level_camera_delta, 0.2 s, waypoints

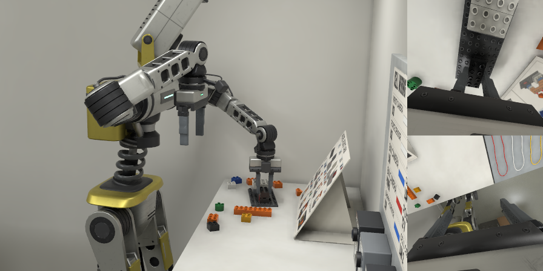R -25 317 1458, 0 100 0, -31 0 -95, 110. L 225 640 2026, 0 100 0, 100 0 -1, 31. Base. Camera 687, 0 21 98, 100 -1 0

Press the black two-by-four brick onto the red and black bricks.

R500500500 L500513500500500500489 B500500500
